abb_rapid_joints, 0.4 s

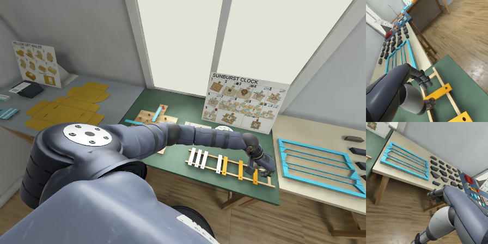R joints -34 47 50 125 64 -78 0, 351 -481 242, 0 0 -100, 100 0 0, 96, tips 15 -12 123, 21 106 124, 4 106 125, -13 107 122, -28 104 102. L joints 43 12 -68 78 54 -49 -16, 500 -93 53, 2 -5 -100, -34 94 -5, 24, tips 14 -27 125, 24 -66 126, 6 -66 126, -10 -40 66, -22 -39 60. Torso joints 789. Base. Head 39 52. Camera 108 48 704, 48 39 -78, 63 -78 0
T_ROB_R: MoveAbsJ [-33.8,47.0,50.3,125.4,64.2,-77.8,-0.3], vmax, fine, tool0;
T_ROB_R: g_MoveTo 96.0;
T_ROB_R: Set_thumb [15.0,-12.1,123.0];
T_ROB_R: Set_index [21.1,105.7,124.2];
T_ROB_R: Set_middle [4.0,106.4,125.3];
T_ROB_R: Set_ring [-12.5,106.8,121.6];
T_ROB_R: Set_little [-28.2,104.4,102.2];
T_ROB_L: MoveAbsJ [43.3,11.8,-68.1,78.1,54.1,-49.3,-16.2], vmax, fine, tool0;
T_ROB_L: g_MoveTo 24.2;
T_ROB_L: Set_thumb [14.5,-26.9,124.5];
T_ROB_L: Set_index [24.0,-66.0,126.0];
T_ROB_L: Set_middle [6.1,-66.2,125.5];
T_ROB_L: Set_ring [-9.8,-40.0,66.1];
T_ROB_L: Set_little [-21.6,-38.8,59.7];
Set_torso [789.3];
Set_base [0.0,0.0,0.0];
Set_head [39.1,51.5];

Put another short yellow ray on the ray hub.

T_ROB_R: Set_thumb [14.9,-12.0,123.1];
T_ROB_R: Set_index [21.1,105.6,124.2];
T_ROB_R: Set_middle [3.9,106.3,125.3];
T_ROB_R: Set_ring [-12.6,106.7,121.6];
T_ROB_R: Set_little [-28.2,104.3,102.2];
T_ROB_L: MoveAbsJ [42.4,11.3,-68.4,76.1,54.3,-47.6,-17.6], vmax, fine, tool0;
T_ROB_L: g_MoveTo 24.1;
T_ROB_L: Set_thumb [14.7,-27.0,124.5];
T_ROB_L: Set_index [24.0,-65.9,126.0];
T_ROB_L: Set_middle [6.1,-65.7,125.6];
T_ROB_L: Set_ring [-9.9,-40.3,65.3];
T_ROB_L: Set_little [-21.4,-38.7,59.7];
